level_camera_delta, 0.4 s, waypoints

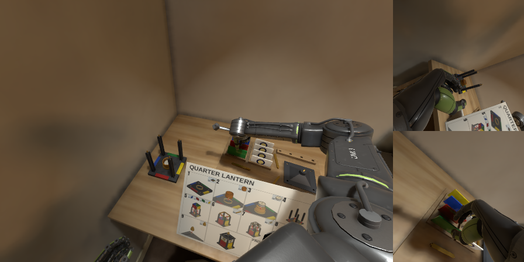R 218 571 528, 12 99 -6, 42 0 91, 21, tips 15 29 125, 24 65 126, 6 65 126, -10 40 66, -22 39 59. L -204 528 95, 62 -8 78, 75 -26 -61, 26, tips 15 -27 124, 21 -67 125, 4 -67 126, -12 -68 122, -27 -70 109. Base. Camera 680, 0 66 75, 100 0 0

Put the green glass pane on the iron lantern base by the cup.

R498525501500500500501t500499500i500500500m500500500r500500499l500500500 L500500500500500500499t500500500i500500500m500500500r500501500l500500500
